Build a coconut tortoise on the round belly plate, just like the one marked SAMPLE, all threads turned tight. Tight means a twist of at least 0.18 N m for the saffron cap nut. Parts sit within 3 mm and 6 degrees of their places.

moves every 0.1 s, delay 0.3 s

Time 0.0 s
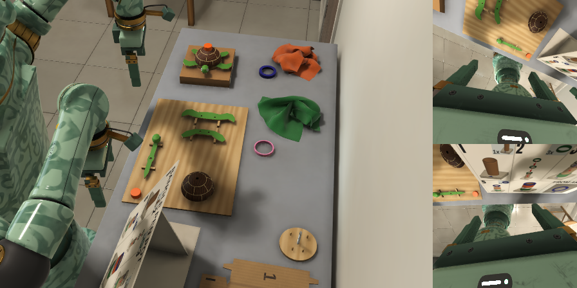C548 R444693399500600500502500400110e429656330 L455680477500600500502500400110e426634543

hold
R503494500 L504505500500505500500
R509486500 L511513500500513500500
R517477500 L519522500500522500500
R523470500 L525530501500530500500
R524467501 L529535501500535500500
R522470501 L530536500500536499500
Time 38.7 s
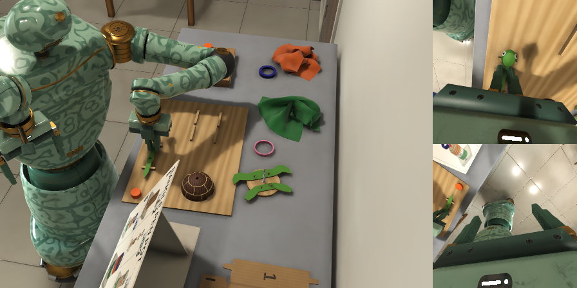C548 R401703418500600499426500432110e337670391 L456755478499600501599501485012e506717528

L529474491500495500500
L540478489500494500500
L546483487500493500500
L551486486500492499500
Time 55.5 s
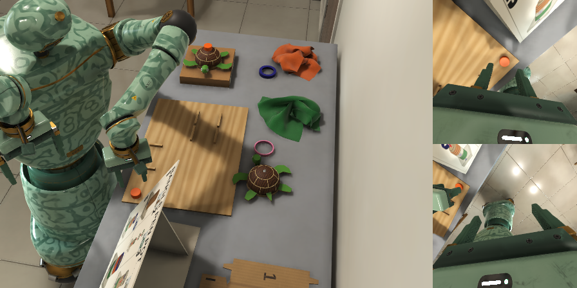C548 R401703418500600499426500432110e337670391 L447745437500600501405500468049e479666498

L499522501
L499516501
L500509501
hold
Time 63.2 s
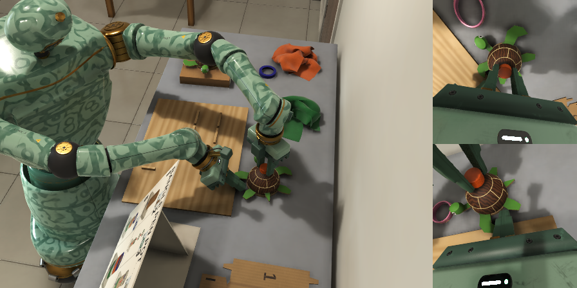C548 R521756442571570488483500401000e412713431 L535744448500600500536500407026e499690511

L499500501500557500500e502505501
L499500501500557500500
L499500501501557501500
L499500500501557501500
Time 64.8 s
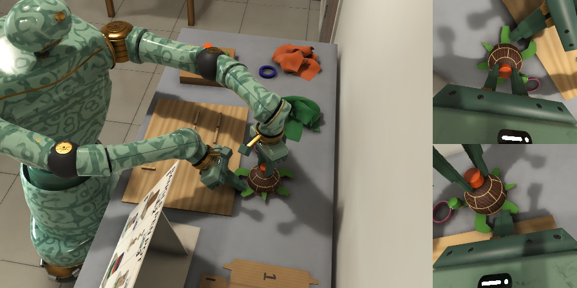C548 R521756442571570488483500401000e412712431 L535744448500600501483499598026e500703509

L499500500501557501500
L499500500500557501500
L499500500500557501500e499504499
L499500500500557501500
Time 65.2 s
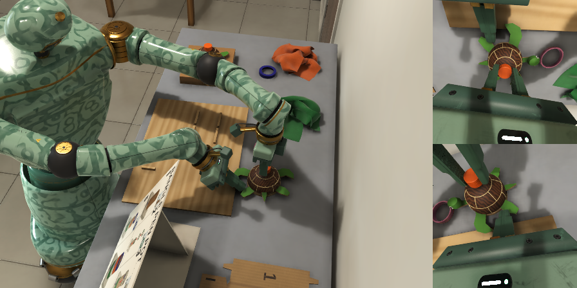C548 R521756442571570488483500401000e412712431 L535744448500600501562499578026e500707508

L499500500500554500519
L499500500500534500500
L499500500500513500500
hold
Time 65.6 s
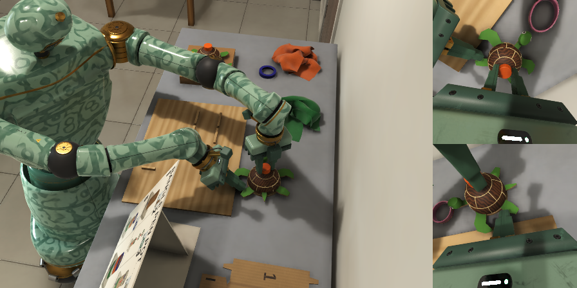C548 R521756442571570488483500401000e412712431 L535744448500600501598500519026e499709508

hold
hold
L499499500500477500500
L500499500500454500500
L500499501500443500500
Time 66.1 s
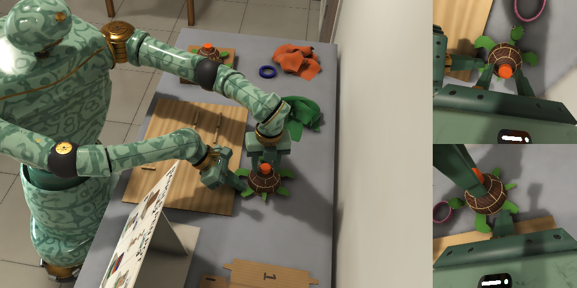C548 R521756442571570488483500401000e412712431 L535744448500600501600500508045e499709507

L500498501499442499500
L500498501500443499500
L500499501500443499500
L499499500500443500500
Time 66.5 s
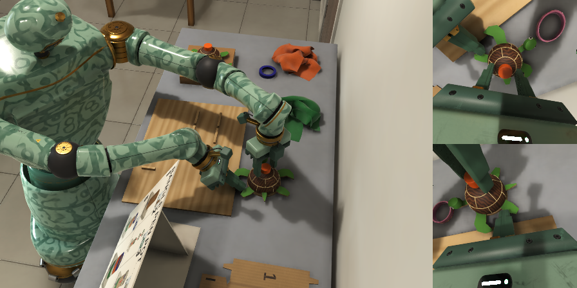C548 R521756442571570488483500401000e412712431 L535744448500600500568500573045e500707508

L499499500500443500500
L500499500500443499500
L499499500500443499500
L499499501500443499500e501490503
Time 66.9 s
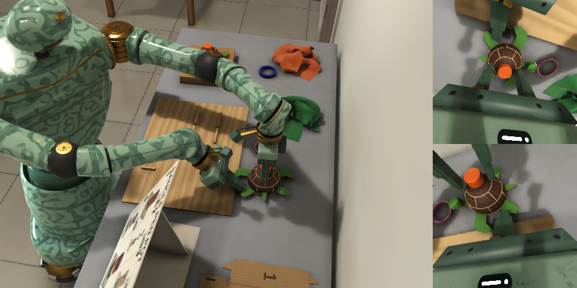C548 R521756442571570488483500401000e412712431 L535744448499600501492499600045e500704509

L500499501499443500500
L500499501499443500500
L500499500500443500500
L499499500500443500500
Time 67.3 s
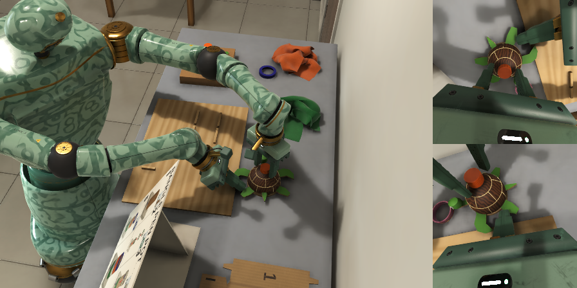C548 R521756442571570488483500401000e412712431 L535744448500600500420500560045e500701510

L499498500500443499500
L500499501500443499500
L500499500500443500500e497490500
L500499501500443500500
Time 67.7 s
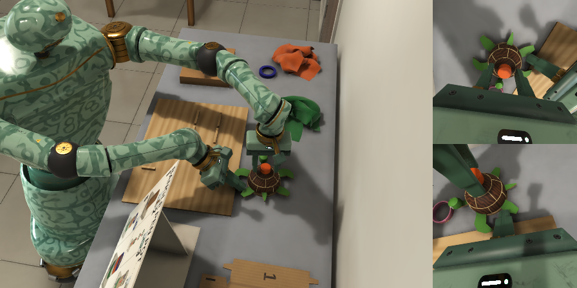C548 R521756442571570488483500401000e412712431 L535744448500600500402500481045e500698511

L499498501500443500500
L499499501500443499500
L500499500500443499500
L500499500499443499500
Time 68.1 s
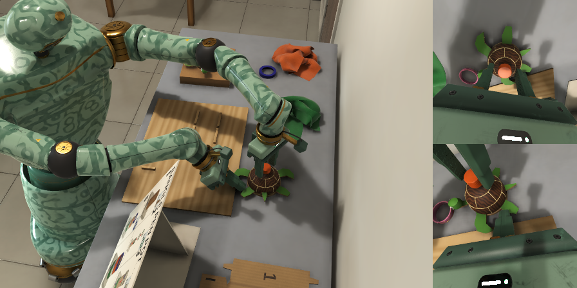C548 R521756442571570488483500401000e412712431 L535744448499600501448500415045e499694510

L499499500499443500500e498490500
L499499501500443500500
L499498500500447500500
L500499500500466499500
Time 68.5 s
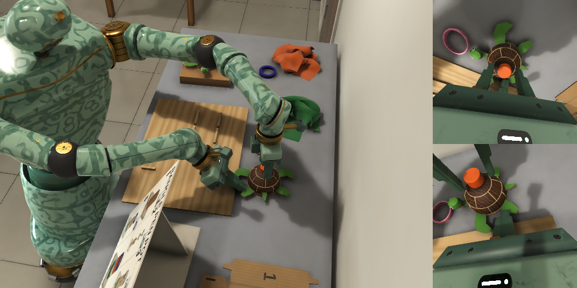C548 R521756442571570488483500401000e412712431 L535744448500600500528501404045e499691510

hold
L499499501500498500500
hold
hold
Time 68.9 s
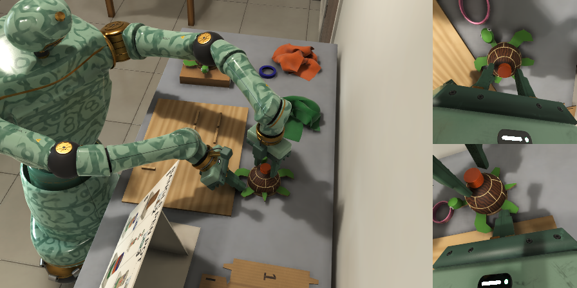C548 R521756442571570488483500401000e412712431 L535744448500600501572501431045e498689510

L500499500499501500460
L500499500500500500460
L499499501500500500460
L499499501500500500490
L499499501500504500490
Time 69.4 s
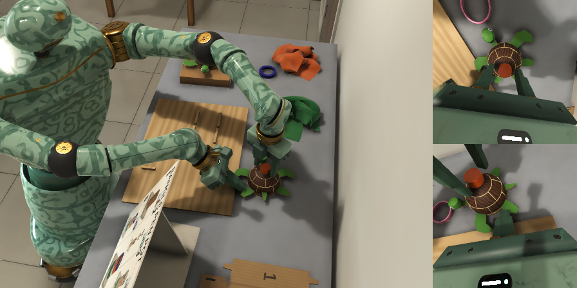C548 R521756442571570488483500401000e412712431 L535743448499600500572501430029e498689510

L499499500500523500490
L499499500500544500500
L499499500500555501500
L499499501500557501500
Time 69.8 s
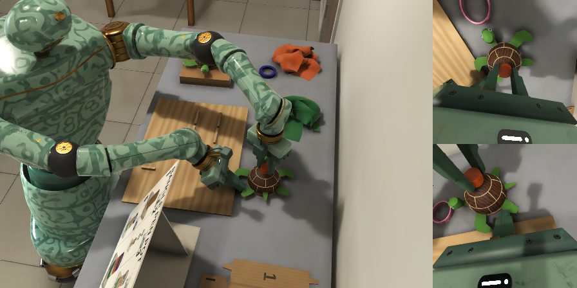C548 R521756442571570488483500401000e412712431 L535743448500600500568501427026e499690510

L499499501500558500500e502504500
L499499501500557500500
L499499500501557500500
L499500500501557501500
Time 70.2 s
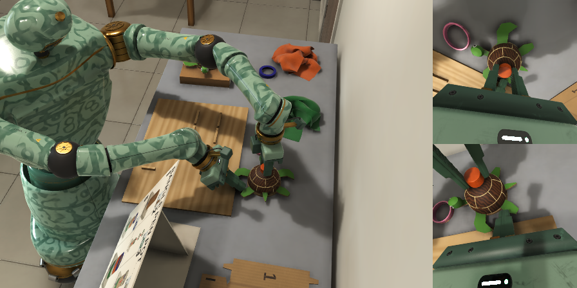C548 R521756442571570488483500401000e412712431 L535743448500600500496500400026e499693511

L499500500500557501500
L499500501500557501500
L499500501500557501500
L499500500500557501500
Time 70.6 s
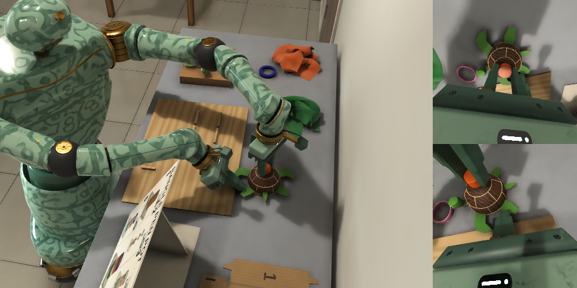C548 R521756442571570488483500401000e412712431 L535743448500600501423500436026e500696510

L499499500500557500500
L499499500500557500500
L499500500500558501500e500504498
L499500500500557501500
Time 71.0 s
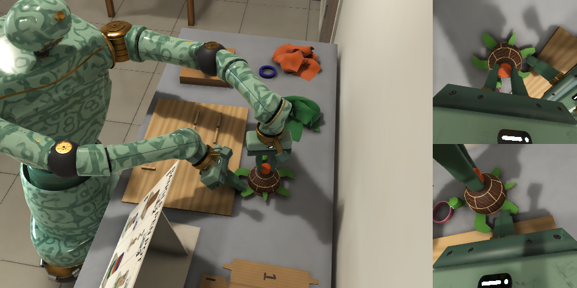C548 R521756442571570488483500401000e412712431 L535743448500600500403500524026e500700510

L499499500500557501500
L499499500501557501500
L499500500500557500500
L499500501500558500500
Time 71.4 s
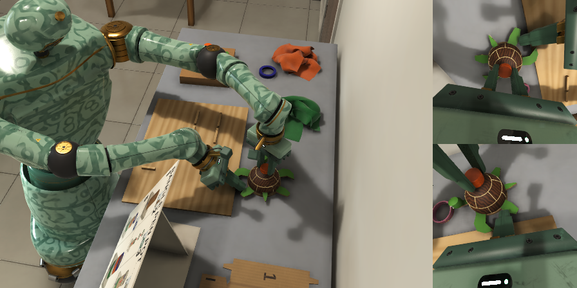C548 R521756442571570488483500401000e412712431 L535743448499600500453500589026e500702510

L499500501500558501500
L499500500500557501500
L499500500500557500500
L499500500500557500500
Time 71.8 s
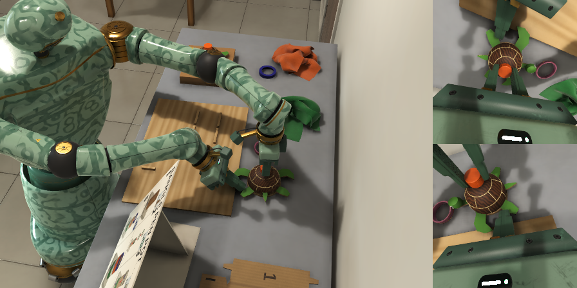C548 R521756442571570488483500401000e412712431 L535743448500600500535500594026e500705509

L499500500500557501500
L499500500500554501519
L499500500500534500500
L500499501500513500500
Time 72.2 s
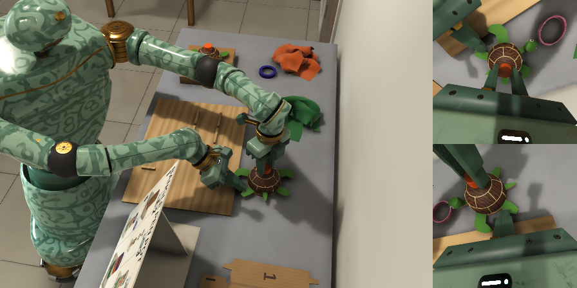C548 R521756442571570488483500401000e412712431 L535744448500600500593500537026e499708507

hold
hold
L499499500
hold
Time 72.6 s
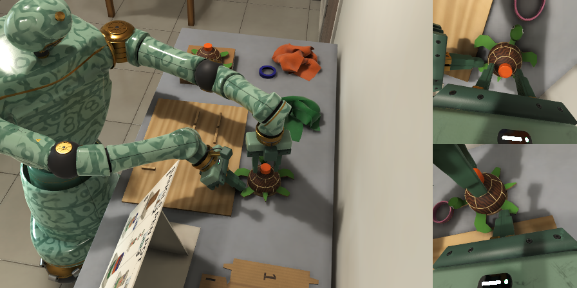C548 R521756442571570488483500401000e412712431 L535744448499600500600500507045e499710507

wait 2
L500500500500477499500
L500500500500453499500
L499499501500443500500e503490505
L499499501500443500500
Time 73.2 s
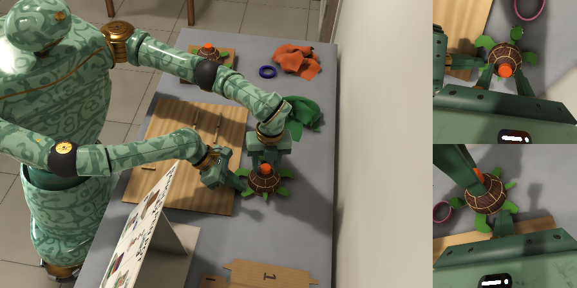C548 R521756442571570488483500401000e412712431 L535744448500600500598500519045e499709507

L500499501500443499500
L500499500500443499500
L500498500500443499500
L499499500499443500500
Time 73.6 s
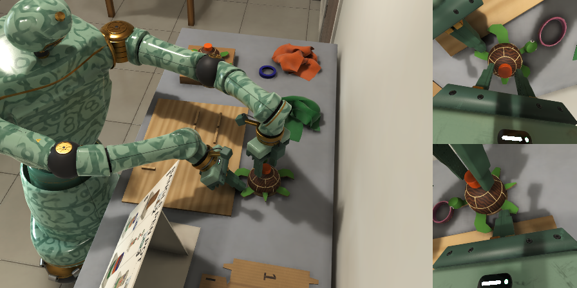C548 R521756442571570488483500401000e412712431 L535744448500600501552500586045e500706508

L499499501499443500500
L499499501500443500500
L499499500500443500500
L499499500500443499500
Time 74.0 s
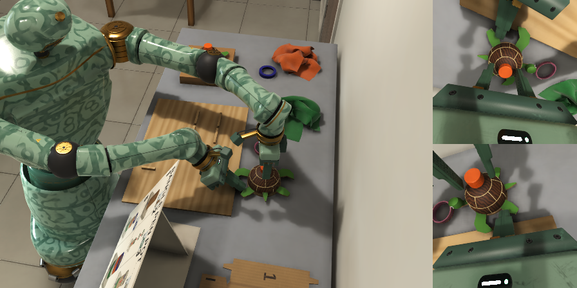C548 R521756442571570488483500401000e412712431 L535744448500600500471500596045e500703509

L500499501500443499500e500490502
L500499501500443500500
L500499501500443500500
L499500500500443500500
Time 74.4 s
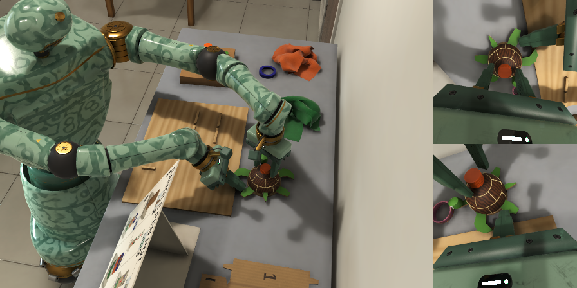C548 R521756442571570488483500401000e412712431 L535744448500600501409500542045e500700510

L499499500500443499500
L499499500500443499500
L500499501500443499500e499490501
L499499501499443500500
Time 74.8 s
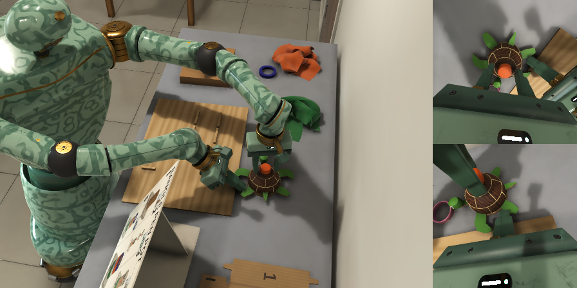C548 R521756442571570488483500401000e412712431 L535744448499600501404500471045e500697510

L499498501499443500500
L499498500499443500500
L500499500500443499500
L500500500500443499500
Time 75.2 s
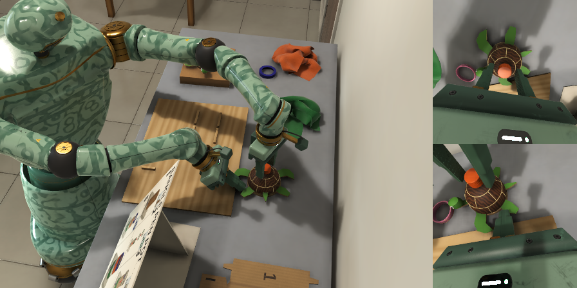C548 R521756442571570488483500401000e412712431 L535744448500600501457500410045e500694511

L499499500500443500500e496490500
L499499501500447500500
L499498500500466499500
hold
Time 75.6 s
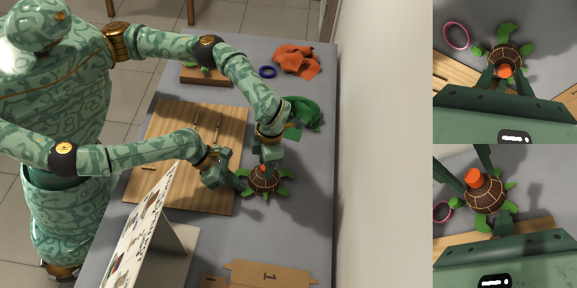C548 R521756442571570488483500401000e412712431 L535744448500600501538501408045e499691510

L500499501499498500500
L500499501
hold
hold
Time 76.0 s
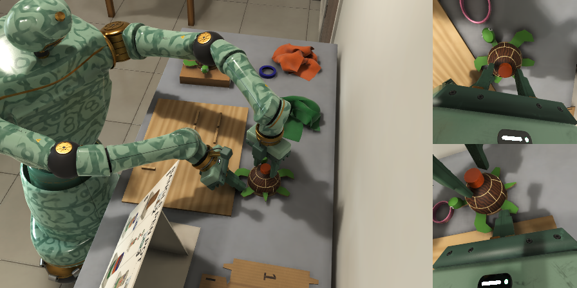C548 R521756442571570488483500401000e412712431 L535744448500600501572501431045e498689510

hold
L499499501500500500460
L500499501500500500460
L500499501500500500463
hold
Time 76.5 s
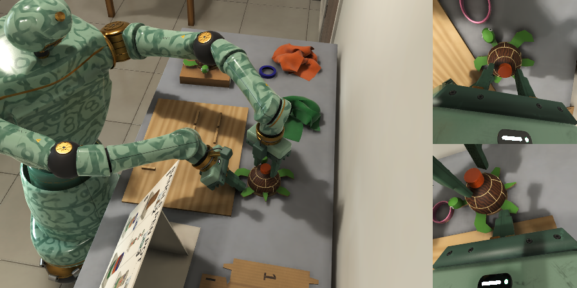C548 R521756442571570488483500401000e412712431 L535744448500600500572500431045e498689510

L499499500500513500500
L500499500500535500500
L500499500500551500500
L499500501500556500500
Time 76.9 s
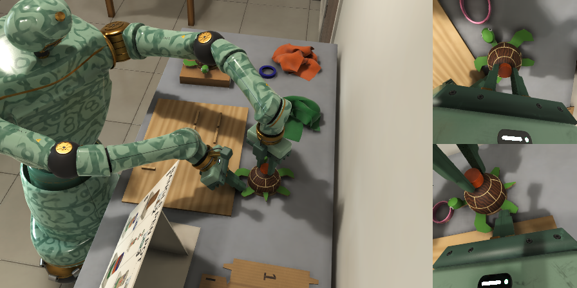C548 R521756442571570488483500401000e412712431 L535744448499600500567501426027e499689510

L499499501500557500500
L499500501501557501500
L499500500501557501500e499505499
L499499500500557501500
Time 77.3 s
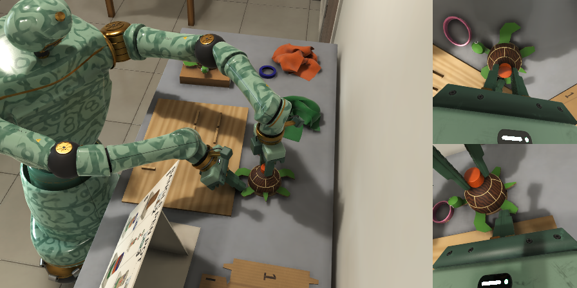C548 R521756442571570488483500401000e412712431 L535744448500600500506500400027e500693511

L499500500500557501500
L499500500500557501500
L499499500500558500500
L499499500500558501500
